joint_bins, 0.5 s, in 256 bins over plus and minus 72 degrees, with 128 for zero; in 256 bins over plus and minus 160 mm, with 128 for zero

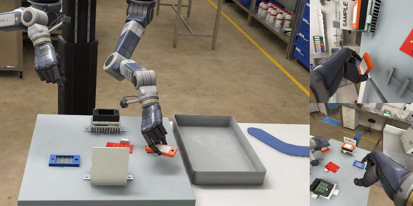R joints 80 86 -73 120 72 -70 71, 466 -260 224, 16 40 -90, 93 -38 0, 39, tips 15 10 124, 15 84 125, 6 43 74, -10 40 66, -21 39 59. L joints -41 59 43 51 -38 -49 -49, 712 -1 66, 43 42 -80, -70 71 0, 32, tips 15 -15 124, 15 -79 126, 6 -45 63, -10 -41 57, -22 -41 52. Torso joints 587. Base. Camera 1785 -678 815, -78 46 -42, 47 88 10

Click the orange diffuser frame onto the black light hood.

128 128 128 128 128 128 128 104 128 128 128 128 128 128 128 128 128 128 128 128 128 128 128 126 118 128 154 173 104 74 45 128 128 128 128 128 128 128 128 128 128 127 127 128 127 127 128 128 128 128
